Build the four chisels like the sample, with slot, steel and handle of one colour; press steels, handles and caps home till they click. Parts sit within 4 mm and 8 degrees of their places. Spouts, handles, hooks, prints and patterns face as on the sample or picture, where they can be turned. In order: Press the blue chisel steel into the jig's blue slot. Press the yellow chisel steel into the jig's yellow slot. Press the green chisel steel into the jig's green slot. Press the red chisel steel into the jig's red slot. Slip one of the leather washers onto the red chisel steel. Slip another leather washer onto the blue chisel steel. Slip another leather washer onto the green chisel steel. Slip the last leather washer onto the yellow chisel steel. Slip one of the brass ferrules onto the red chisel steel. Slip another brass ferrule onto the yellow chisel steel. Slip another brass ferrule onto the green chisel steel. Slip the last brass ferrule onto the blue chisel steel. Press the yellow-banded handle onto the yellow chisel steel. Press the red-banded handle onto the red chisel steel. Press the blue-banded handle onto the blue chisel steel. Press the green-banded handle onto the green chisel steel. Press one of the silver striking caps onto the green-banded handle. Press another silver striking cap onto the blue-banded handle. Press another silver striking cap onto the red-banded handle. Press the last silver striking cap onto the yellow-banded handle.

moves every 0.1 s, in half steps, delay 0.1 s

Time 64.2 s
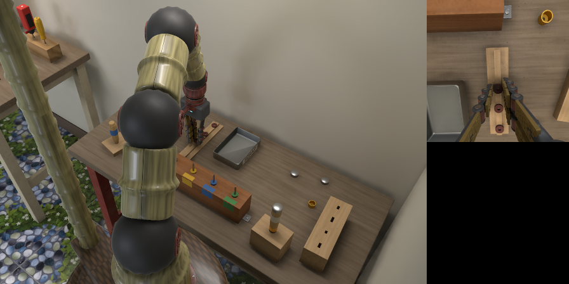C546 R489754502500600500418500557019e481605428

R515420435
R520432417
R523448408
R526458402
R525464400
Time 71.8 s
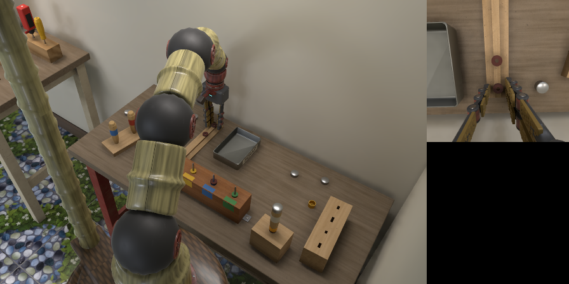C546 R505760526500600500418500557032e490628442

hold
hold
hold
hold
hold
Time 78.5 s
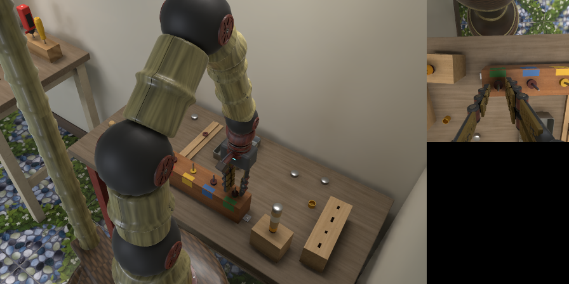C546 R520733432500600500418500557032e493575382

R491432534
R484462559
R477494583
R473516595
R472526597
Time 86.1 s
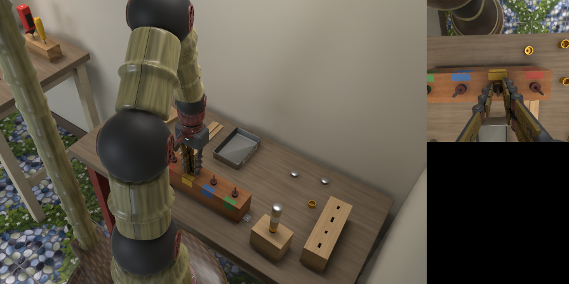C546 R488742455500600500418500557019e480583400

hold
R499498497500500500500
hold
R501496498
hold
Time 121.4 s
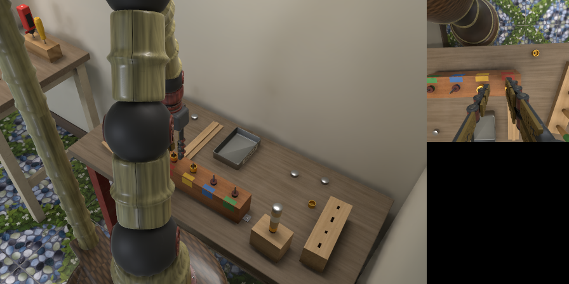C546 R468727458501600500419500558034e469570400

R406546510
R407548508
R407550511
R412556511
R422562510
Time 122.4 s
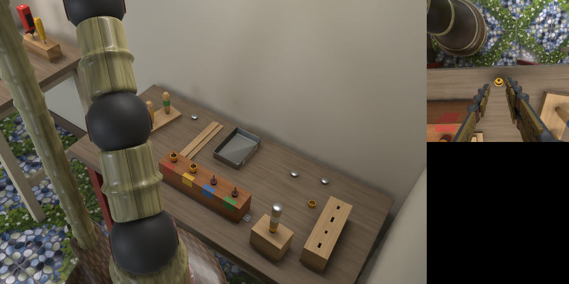C546 R435752463500600500419500558034e448588419

hold
hold
R496516498
R496532500
R496538498
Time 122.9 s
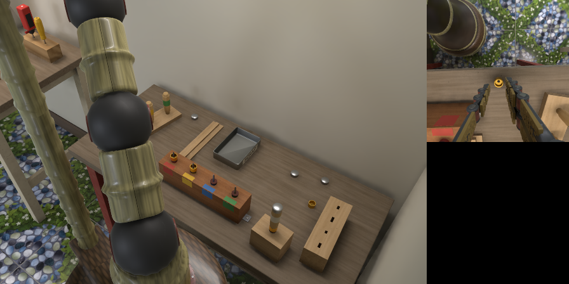C546 R435754463500600500419500558034e448589420

R498532499
R499524497
R499514497
R500506496
hold
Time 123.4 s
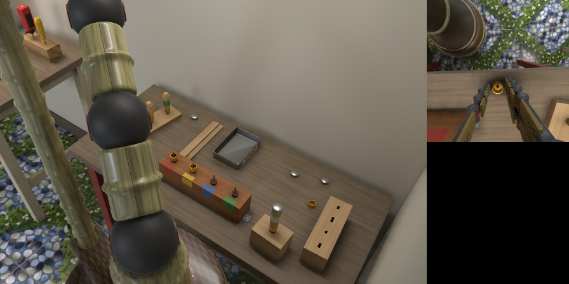C546 R434762464500600500419500558034e446595425

hold
R499496497501500498467
hold
hold
R501496498
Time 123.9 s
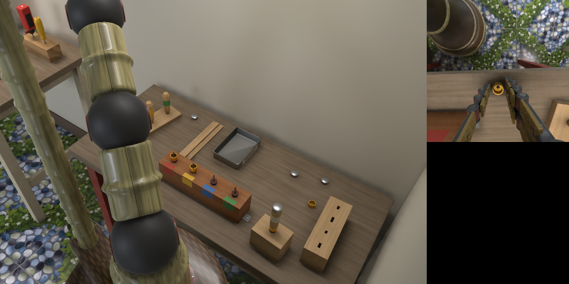C546 R434762463500600500419500558028e446595425

hold
hold
hold
hold
hold
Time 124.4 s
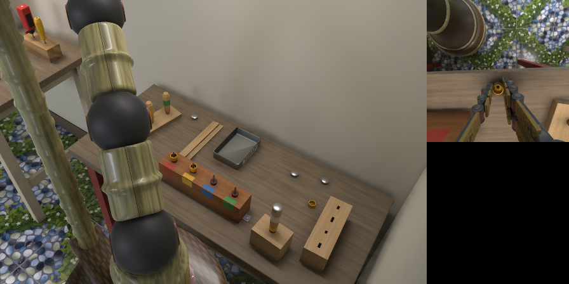C546 R435762463500600500419500558021e446595425

hold
R502476496
R505452496
R515426492
R528412486
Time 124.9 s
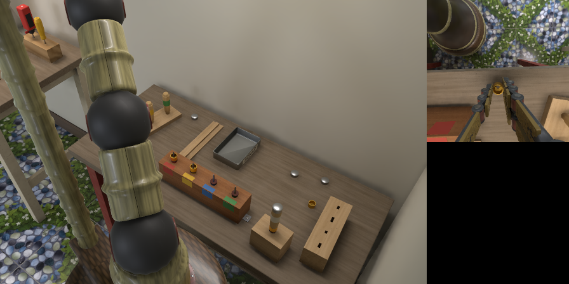C546 R436753463500600501419500558021e448589420

R547412480
R564420475
R575434470
R584446466
R591458463
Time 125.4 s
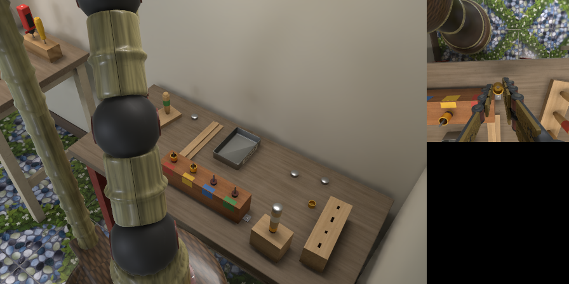C546 R453734456500600501419499558021e462574404

R594466462
R596472461498500499500
R596478461
R598480462
R598482462
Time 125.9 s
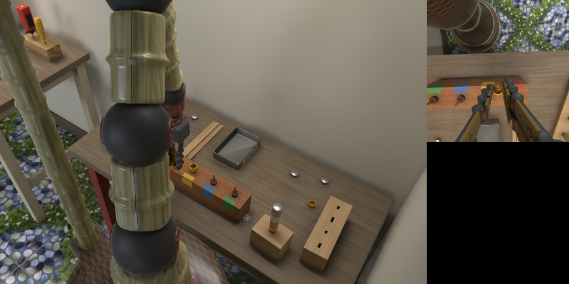C546 R477728448499600501419499558021e473568396

R599484461
R599484461
R597484460
R596484461
R595488463
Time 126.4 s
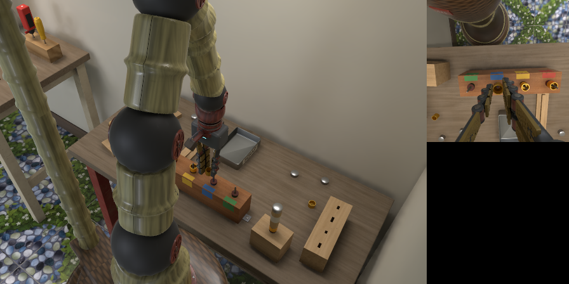C546 R505724437499600501419499558021e487565385

R589494466
R564504474
R539512483
R516510491
R505502496
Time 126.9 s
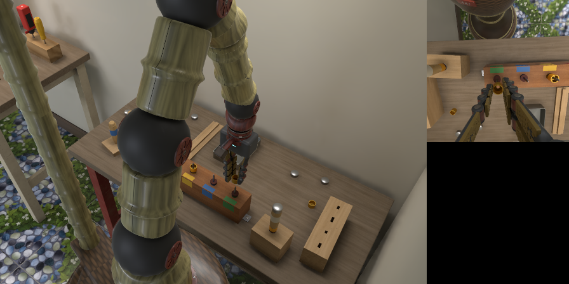C546 R520725431500600500419500558021e494566384

hold
hold
R500512496
R499526497
R499528497
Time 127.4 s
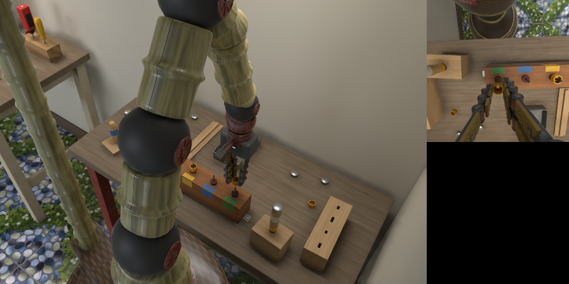C546 R520728431500600500419500558021e495567387

R499520497
R499516497
R500516496
R499522497
R499528497
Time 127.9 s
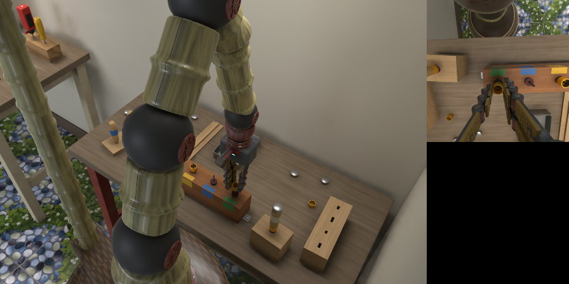C546 R520734431500600500419500558021e497570390

R499524497
R499516497
R500506496
hold
hold
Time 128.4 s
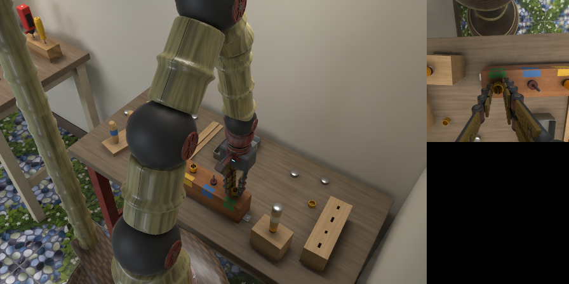C546 R520739431500600500419500558021e500573395

hold
hold
R499496497502500501513
hold
R499498497
hold
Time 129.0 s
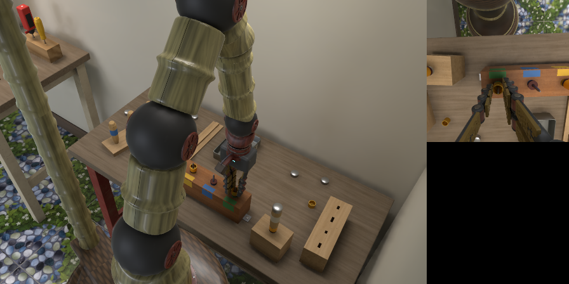C546 R520739431500600501419499558021e500573395

hold
hold
hold
hold
R499492497
R501474498
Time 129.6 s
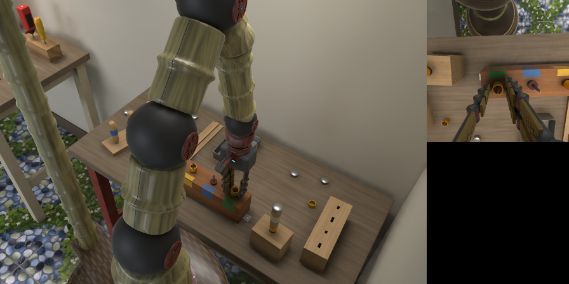C546 R520739431500600501419499558034e500573394

R501454498500502500500
R506436497500506500500
R515432497500510500500
R543456501500518500500
R571490504500524500500
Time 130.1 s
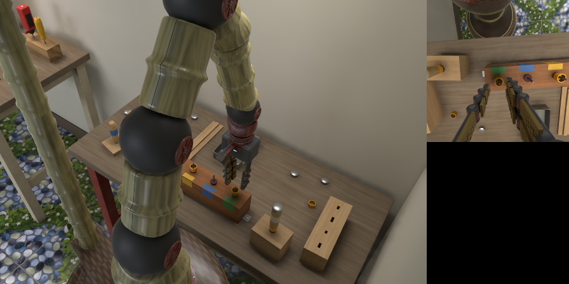C546 R522727431500600501421499561034e496567385

R590520506498528499500
R596534507498532499500
R597538505500532500500
R596538504501532498500
R595538502501534498500
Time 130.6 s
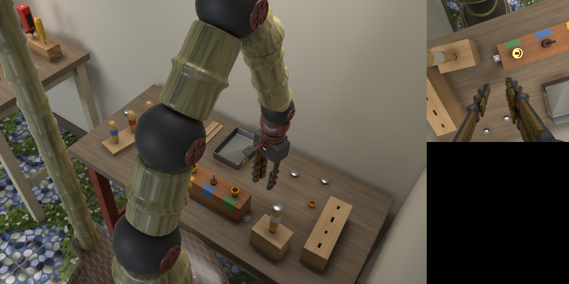C546 R548732434499600500442499582034e513576391

R596538504501534498500
R597540505499532497500
R596542504499532497500
R591542504501530498500
R582542504502528496500
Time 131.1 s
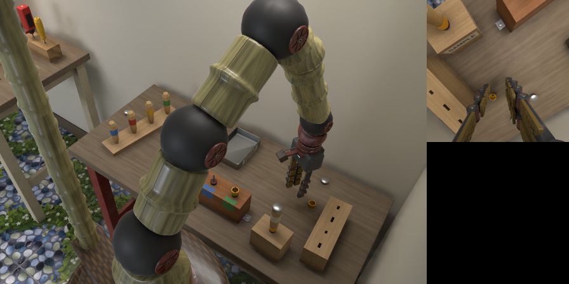C546 R573744435499600500469500595034e531589395

R558538502500522496500
R531530501499516497500
R512516500501508498500
hold
hold
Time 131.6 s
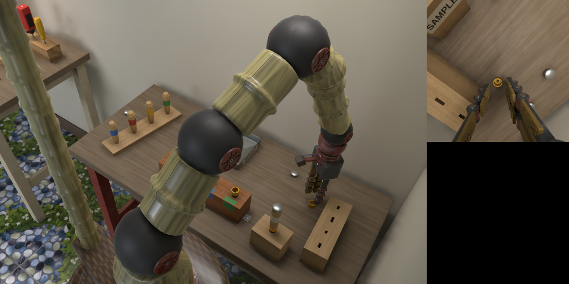C546 R585752436500600500484500599034e538596397

hold
R499514497
R499530497
R499538497
R499532497
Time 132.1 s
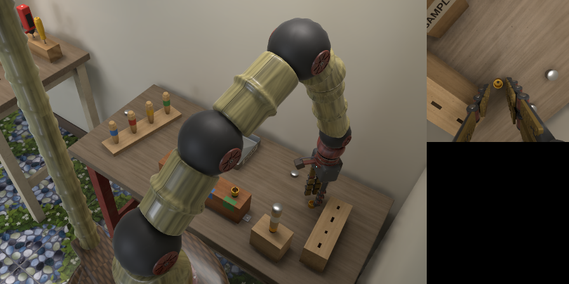C546 R585756436500600500484500599034e540600399

R497522496
R499512497
R499506497
hold
hold
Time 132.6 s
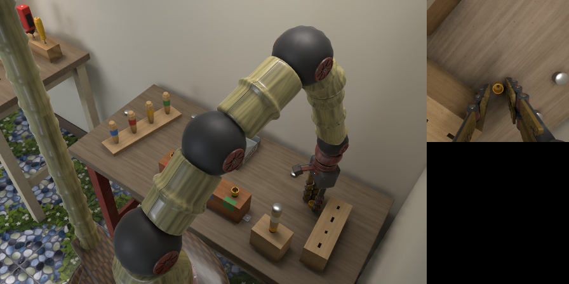C546 R584762436500600500484500599034e541603400

R498496499500500500466
hold
hold
hold
hold
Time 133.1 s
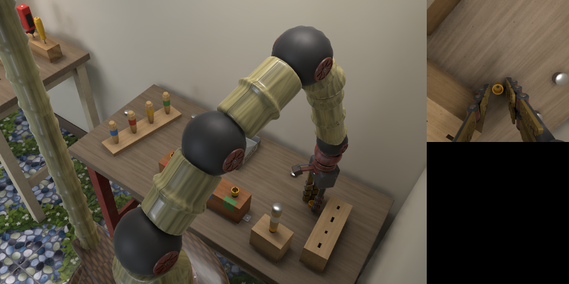C546 R584762436500600500484500599027e541603400

hold
hold
hold
hold
hold
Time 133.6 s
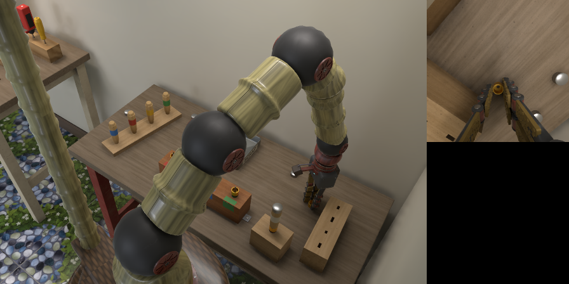C546 R584762436500600500484500599021e541603400

hold
hold
R492476498500496500500
R478458499500490500500
R448446504501482498500
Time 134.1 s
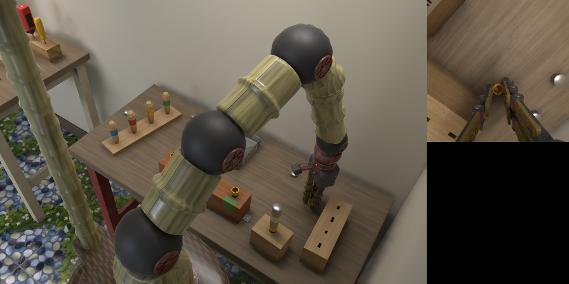C546 R583759436500600500482500598021e540602400

R417446505500476500500
R403448506500474500500
R400452507499472502500
R400454507501472503500
R401454505501472503500
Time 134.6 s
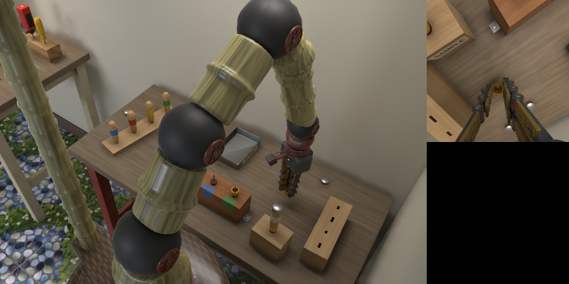C546 R558745438501600501458500591021e521585398

R401454505499472502500
R400454507498472504500
R399454506498472504500
R399454506501474503500
R400454507501474503500
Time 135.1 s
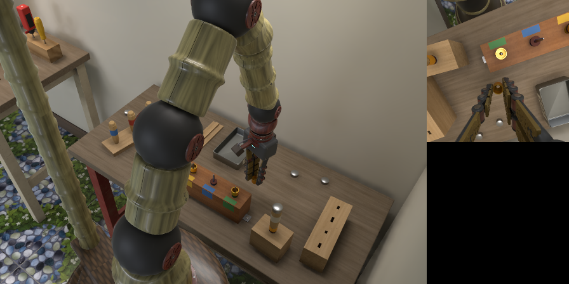C546 R531733441501600500436500577021e502574394

R401454505501472503500
R403458506499472502500
R408466507499476502500
R429484505499482502500
R455498503501486503500
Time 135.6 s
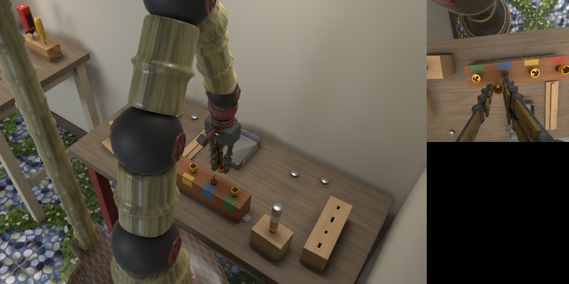C546 R507724443502600500421501561021e487567389

R479504500
R496500498
hold
hold
R497510496
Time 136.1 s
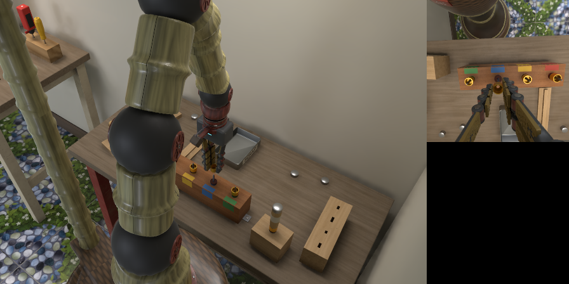C546 R504725443500600501419500558021e486567389

R499524497
R499528497
R501520498
R499516497
R499516497
